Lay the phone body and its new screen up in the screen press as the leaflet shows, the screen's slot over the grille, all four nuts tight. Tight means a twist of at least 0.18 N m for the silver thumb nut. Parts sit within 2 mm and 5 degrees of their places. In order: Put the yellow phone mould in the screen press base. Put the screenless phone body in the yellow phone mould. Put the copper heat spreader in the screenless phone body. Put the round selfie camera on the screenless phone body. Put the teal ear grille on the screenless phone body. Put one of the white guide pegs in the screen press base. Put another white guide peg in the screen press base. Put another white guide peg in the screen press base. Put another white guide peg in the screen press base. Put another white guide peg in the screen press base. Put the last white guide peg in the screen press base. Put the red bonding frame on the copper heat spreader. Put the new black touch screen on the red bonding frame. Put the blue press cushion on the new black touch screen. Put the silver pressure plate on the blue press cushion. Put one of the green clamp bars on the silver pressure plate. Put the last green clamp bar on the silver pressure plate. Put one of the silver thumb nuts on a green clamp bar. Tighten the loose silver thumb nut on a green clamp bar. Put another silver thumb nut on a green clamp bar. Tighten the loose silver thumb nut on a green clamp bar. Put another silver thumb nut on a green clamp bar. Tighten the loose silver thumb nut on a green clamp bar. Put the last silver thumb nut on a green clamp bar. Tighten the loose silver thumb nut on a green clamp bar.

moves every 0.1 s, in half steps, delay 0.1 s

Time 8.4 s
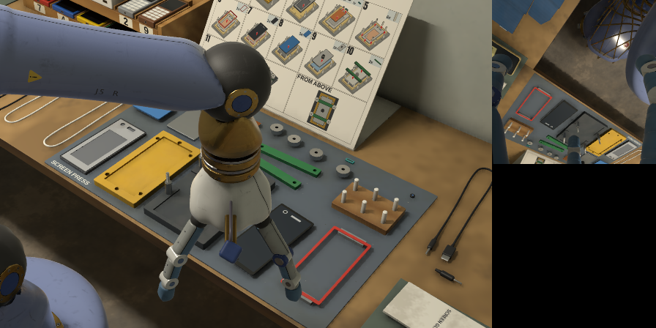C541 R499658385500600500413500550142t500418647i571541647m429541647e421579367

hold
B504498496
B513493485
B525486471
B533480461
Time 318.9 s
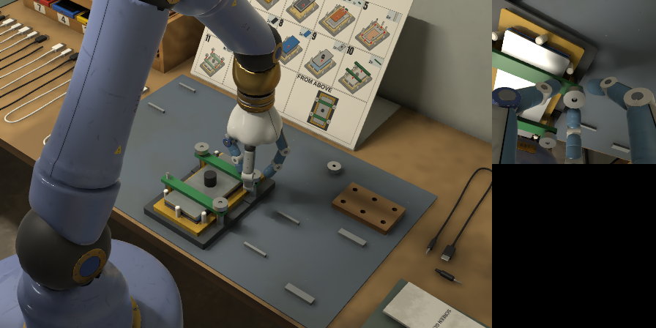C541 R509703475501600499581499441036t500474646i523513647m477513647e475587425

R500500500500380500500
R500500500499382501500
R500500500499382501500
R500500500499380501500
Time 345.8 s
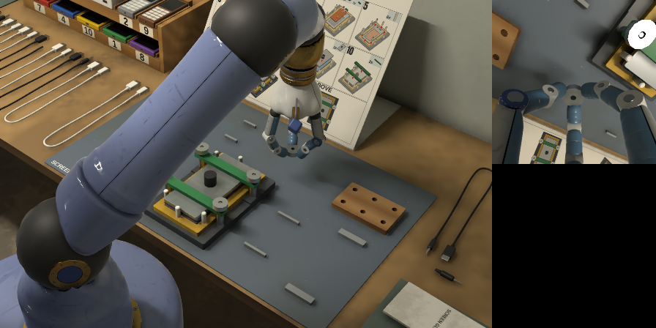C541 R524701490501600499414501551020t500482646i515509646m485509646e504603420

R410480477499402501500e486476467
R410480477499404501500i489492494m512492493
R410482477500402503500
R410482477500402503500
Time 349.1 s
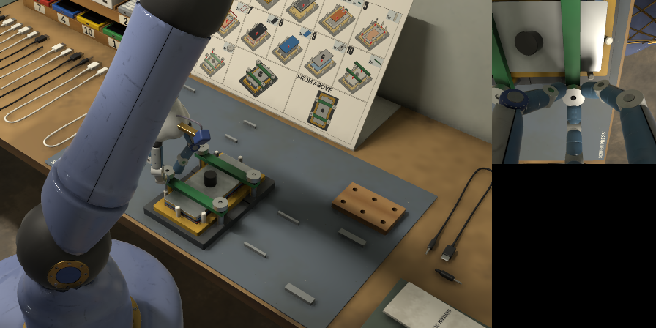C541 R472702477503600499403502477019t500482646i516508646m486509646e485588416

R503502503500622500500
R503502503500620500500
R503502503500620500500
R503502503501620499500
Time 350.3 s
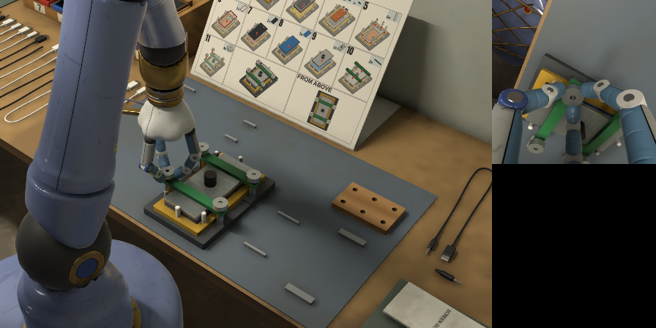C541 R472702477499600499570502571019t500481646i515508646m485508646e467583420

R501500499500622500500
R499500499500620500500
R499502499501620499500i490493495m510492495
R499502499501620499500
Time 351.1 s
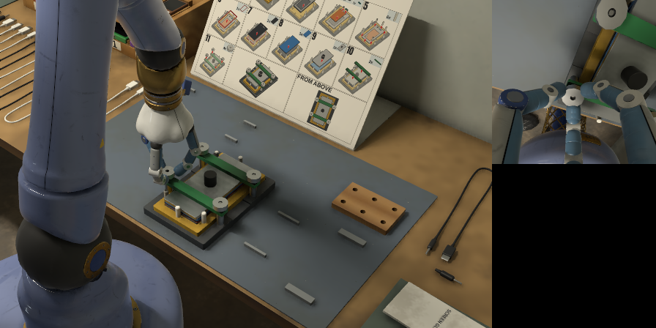C541 R472702476500600502560502420020t500481646i515508646m485508646e459581419

R500502500500504500500
hold
Rt500509496i492494496m508493496
Rt500503499i497498499m503498499
Rt500499500i501500500m499500500
Rt500499500i501501500m499500500
Rt500498500i501501500m498501500
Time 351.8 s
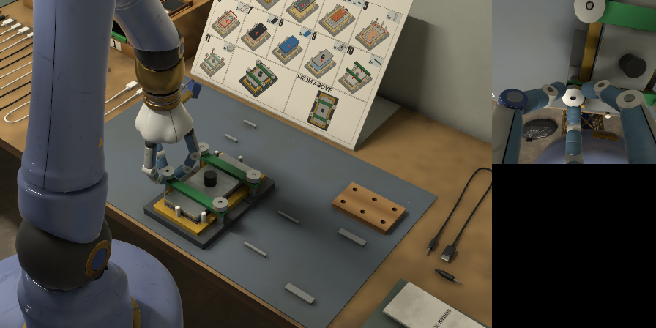C541 R472702476500600502550502413021t500481646i516509646m484509646e459581419

Rt500498500i502501500m498501500
Rt500495500i505502500m495503500
Ri505502500
Ri504502500
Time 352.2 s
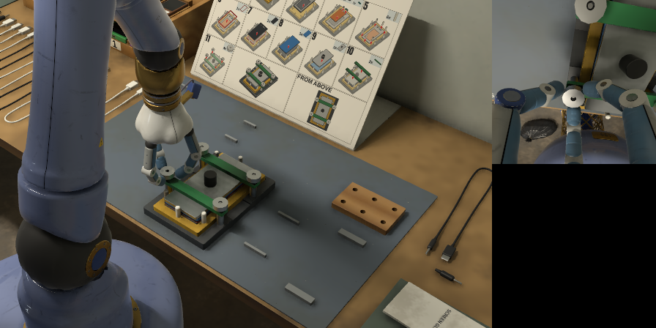C541 R472702476500600502550502413028t500477646i519511646m481511646e459581420

Rm498501500
R500498500500492500500
R500500500499452499500
R501500501497408497500
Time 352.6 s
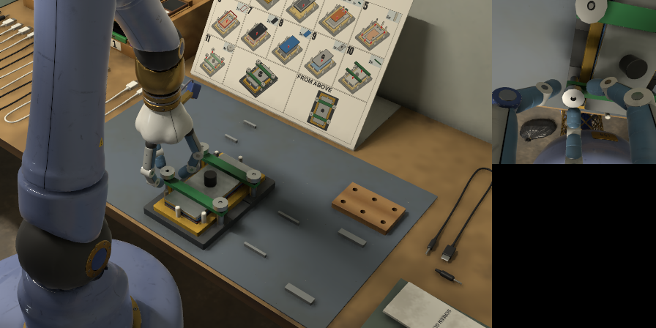C541 R472702476500600502552502414035t500475646i522512646m478513647e459581419

R500500503497386497500t500499500
R500500503499382499500e520502498
R500500500499380499500
R501502501499380499500
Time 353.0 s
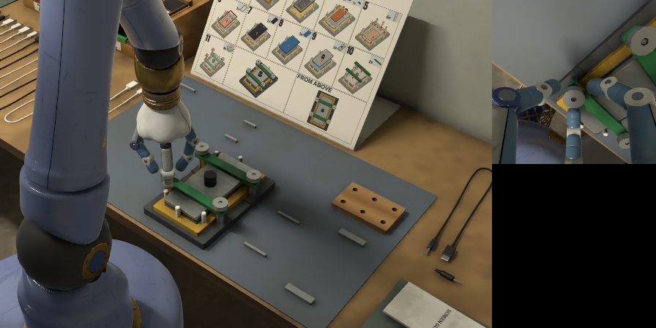C541 R472702477501600501596499472036t500474646i522513646m478513647e462582420

R499502501497382500500
R500500500497380500500
R500500500499380501500
R500500500499382501500
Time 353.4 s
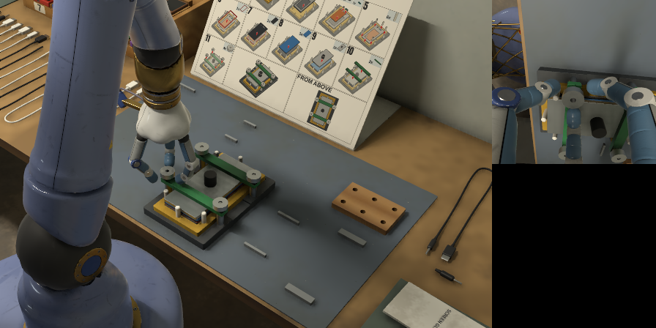C541 R472703477501600500584499555036t500474646i522513646m478513647e465582420

R501500501500382500500
R500500500500382500500e526504495
R500500500500380500500
R500500500499382501500
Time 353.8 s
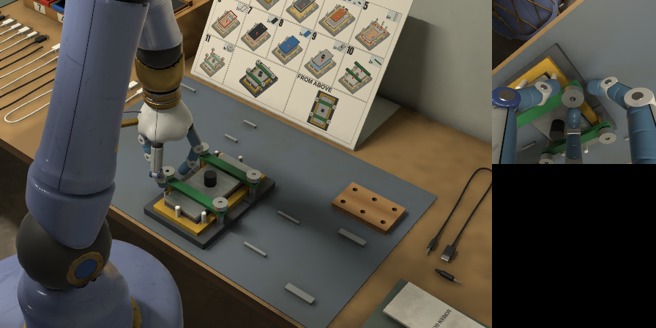C541 R472703477501600500512500599036t500474646i522513646m478513647e469583419

R499500499499382501500
R500500500500382500500
R501500499500380500500e537512493
R500500500500380500500
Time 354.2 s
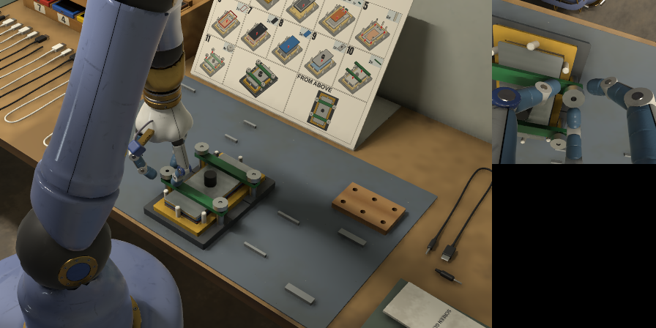C541 R472703477500600500433500574036t500474646i522513646m478513647e475584418

R500500500500382500500
R500500500500382500500
R500500500500380500500e554524491
R500500500500382500500
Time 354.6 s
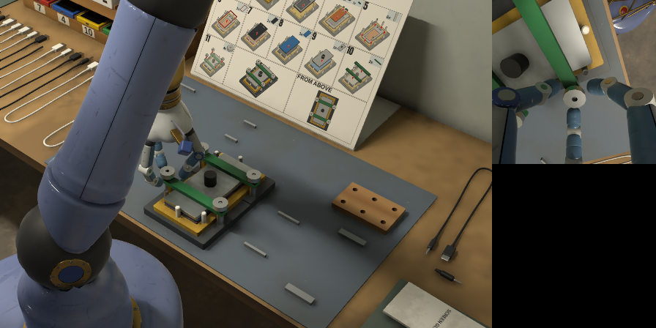C541 R472703477501600500400501496036t500474646i522513646m478513647e484587416

R500500500500382500500
R500500500500382500500
R500500500500382500500
R500500500500390500500
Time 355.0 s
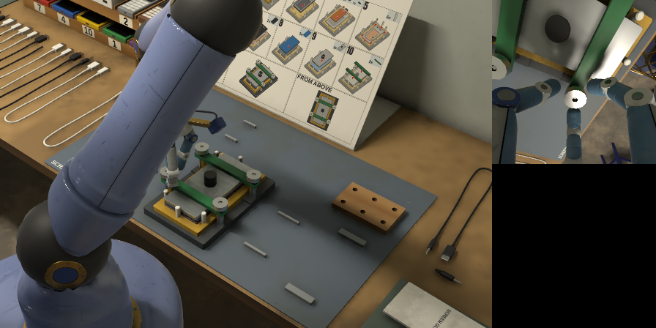C541 R472703477501600499438500422036t500474646i522513646m478513647e496594415

R500500500500430500500
R500500500500472500500
hold
hold
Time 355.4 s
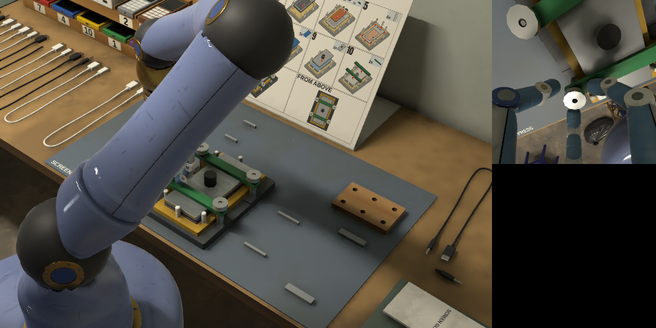C541 R472703477501600500486500401036t500474646i522513646m478513647e503600414

Rt500502500i498499500m502499500
Rt500508500i493497500m507496500
Rt500511500i490495500m510494500
Rt500506500i495497500m505497500
Rt500502499i496497498m505497498
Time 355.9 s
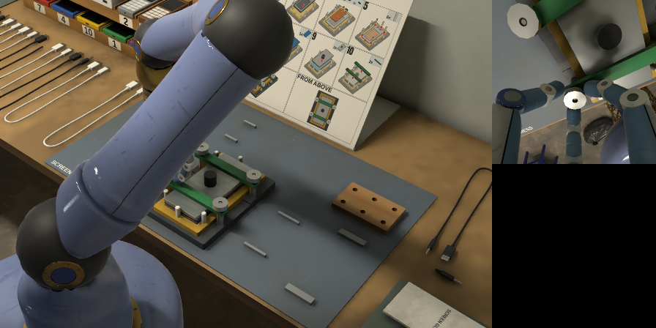C541 R472703477501600500486500401024t500481646i517510647m482510647e503599414

Rt500504497i491495495m510495494
R500500500500508500500t500508495i487493492m514493492
R500500500500548500500
R500498500500592500500i488494494m512493493
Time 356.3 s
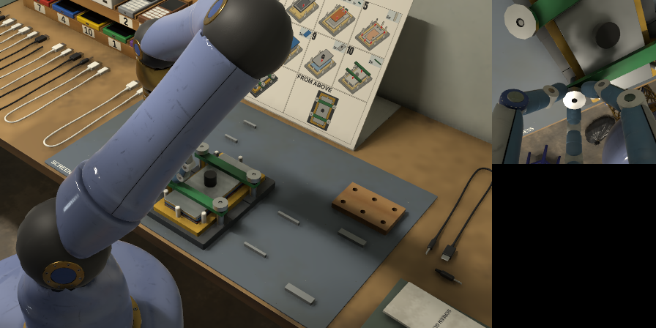C541 R472703477501600499481500402020t500483645i516508646m484509646e503599414

R499498501500614500500t500507497i488495494
R500498500500620500500
R501498501501620499500i487496494e447468505
R500498500501620499500
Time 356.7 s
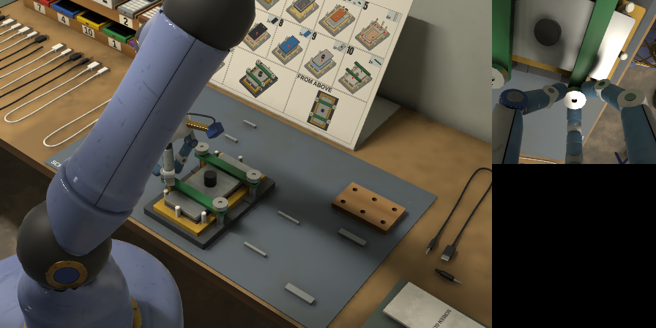C541 R472703477500600499415500447020t500483645i517508646m485509646e492592415

R500498500500618500500
R500498503500618500500
R500498503500618500500m510492494
R500498500500618500500
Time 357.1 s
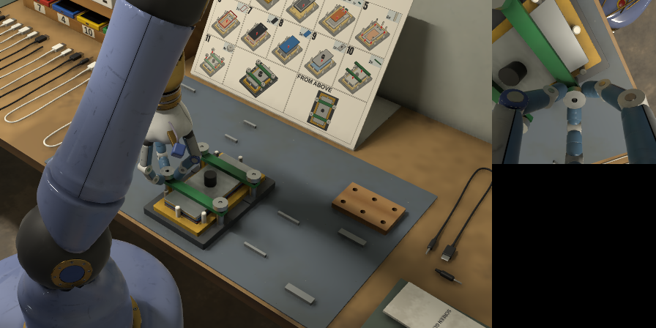C541 R472703477501600499405501530020t500483645i517509646m485509646e482587417

R501498501500620500500
R501498501500620500500
R500498503501618499500
R501498501501618499500
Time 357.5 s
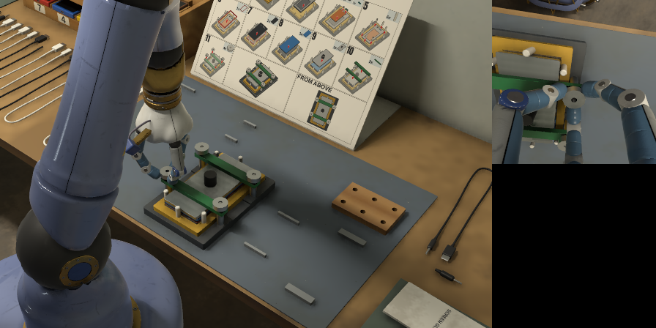C541 R472703477500600499461501592020t500482645i517508646m485508646e473584418

R501498501500618500500
R501500501500618500500
R501498501500618500500e486498502
R500498500500618500500
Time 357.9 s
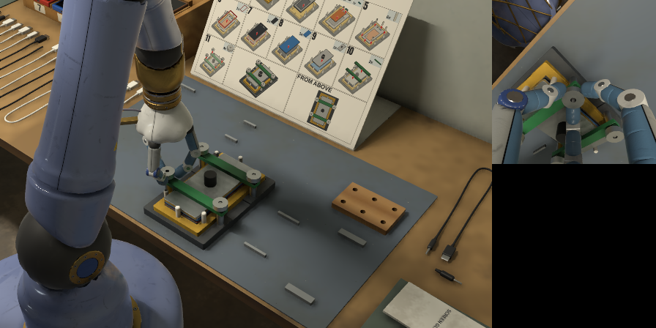C541 R472703477501600499545500589020t500482646i516508645m484508646e468583420

R501498501500620500500
R500498500501620499500
R500498500501620499500
R500498500500618500500
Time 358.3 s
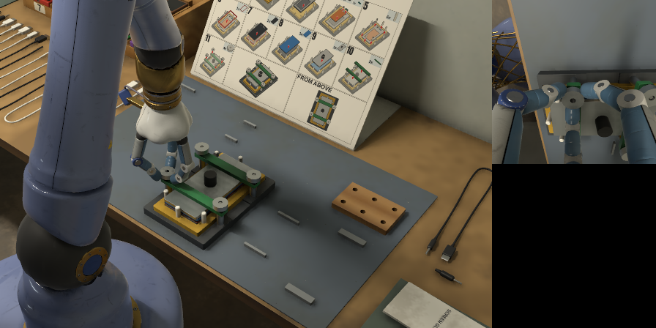C541 R472703477501600500597499524020t500482646i515508645m483507646e464582420

R500498500500618500500
R500498500499618499500
R500498500499618499500
R500498500500612500500
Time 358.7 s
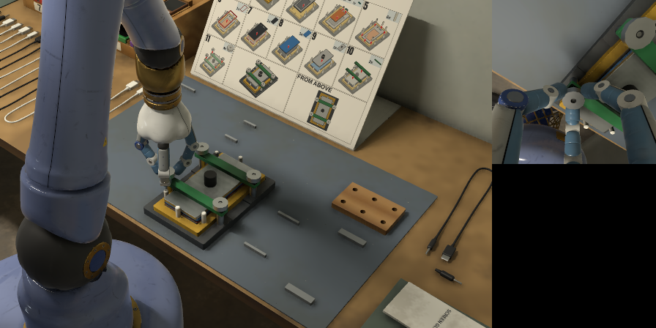C541 R472703477501600499581499442020t500482645i515509645m483508646e461582421

R500498500501572499500
hold
R500498500500504500500
Ri490494495m513494494
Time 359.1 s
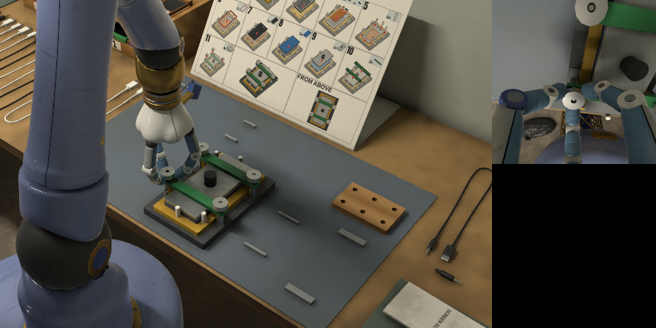C541 R472703477501600500550499413020t500483645i515509645m483508646e459582422

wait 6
Rt500504498i495497497m507497497
Rt500501500i499500500m501500500
Rt500499500i501500500m499500500
R500498500t500498500i501501500m499501500
R500498500t500498500i502501500m498501500
Rt500497500i502501500
Rt500497500i503502500m497502500
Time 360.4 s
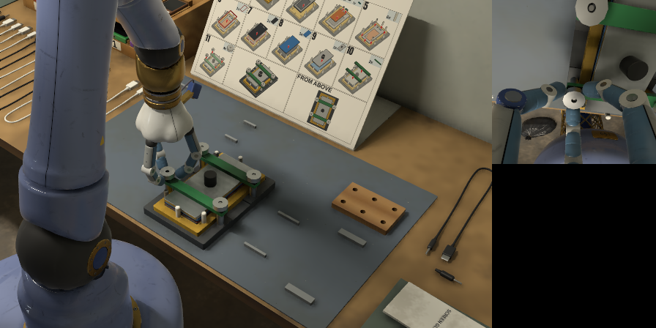C541 R472703477500600500550499413026t500480646i518511646m481510647e459582422

Rt500496500i503502500
Rt500497501i503502501m498502500
Rt500497501
R500500500500474500500
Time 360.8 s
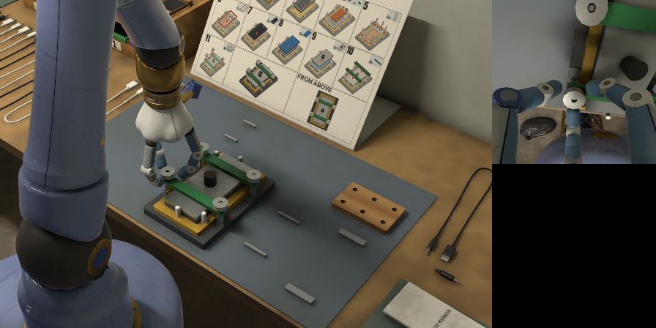C541 R472703477500600500550499413033t500476646i521513646m478512647e459582421

R500500500500428500500i501500500m500501500
R500500500500394500500
R500500500500382500500e519502496
R500498500500382500500
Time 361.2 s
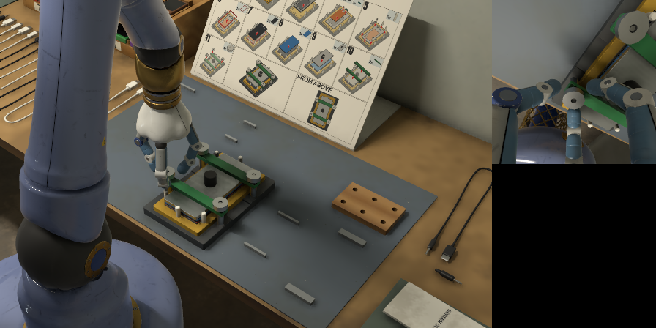C541 R472703477501600500588499452035t500475647i522513647m478513647e460582421

R500498500499382501500
R500500500499382501500
R501500501500382500500
R500500500500382500500
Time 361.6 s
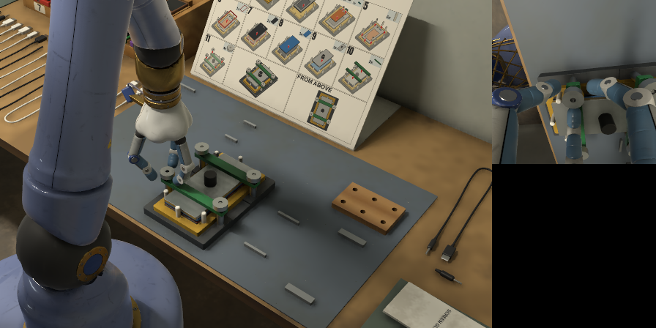C541 R472703477501600499593500536035t500474647i522513647m478513647e464582420

R500500500500382500500
R500500500499382501500e524504494
R500500500499382501500
R501500499500380500500
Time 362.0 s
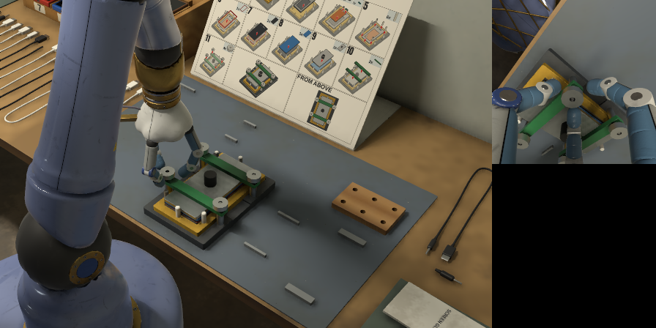C541 R472703477501600499534500594035t500474647i522513647m478513647e467583420

R500498500500380500500
R500498500499380501500
R500500500499382501500
R500500500500382500500e537510493
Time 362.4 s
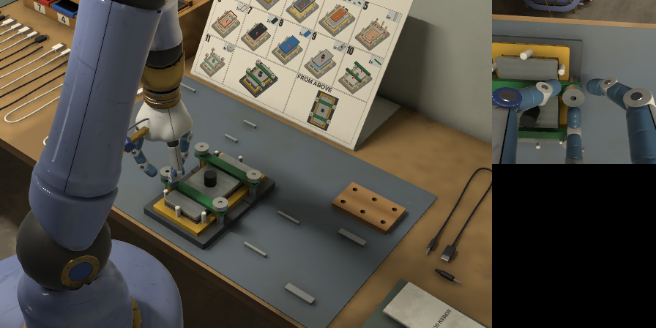C541 R472703477500600499450501586035t500474647i522513647m478513647e472584418

R499500499500382500500
R500500500500382500500
R500500500500380500500
R500500500500380500500
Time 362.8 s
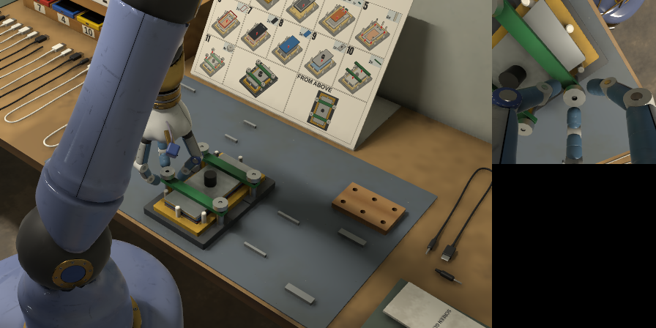C541 R472703477501600500402501518035t500474647i522513647m478513647e480586417

R500500500500382500500
R500500500500382500500
R500498500499382501500
R500498500500380500500e564540492
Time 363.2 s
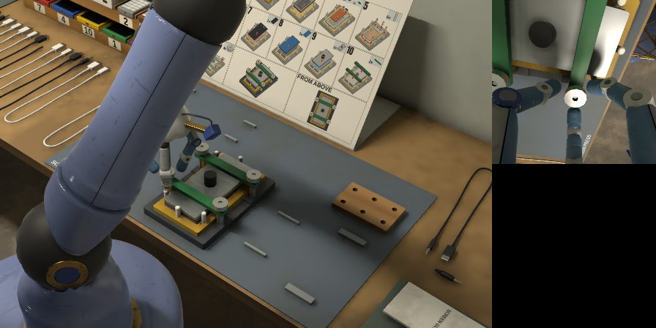C541 R472703477501600500422500437035t500474647i522513647m478513647e490591415

R500500500500380500500
R500500500500408500500
R500500500500454500500
hold
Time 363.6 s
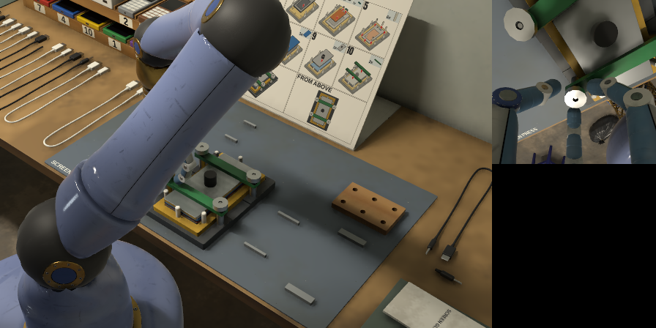C541 R472703477501600499484500401035t500474647i522513647m478513647e502599414

hold
R500500500500500500500
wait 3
Rt500503500i497498500m502498500
Rt500508500i492496500m507496500
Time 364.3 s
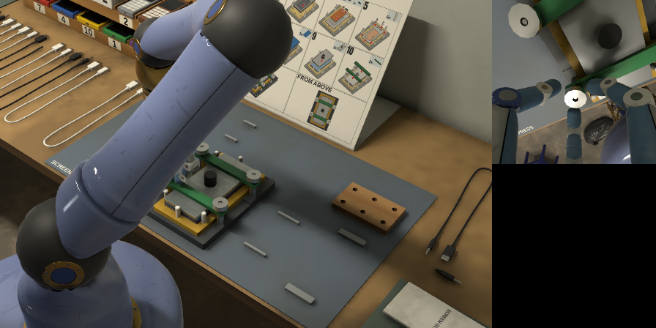C541 R472703477501600500486500401035t500474647i522513647m478513647e503599414

Rt500512500i490494500m510494500
Rt500504499i495497498m505497498
Rt500505497i492495495m508495495
Rt500507495i488494493m511494493
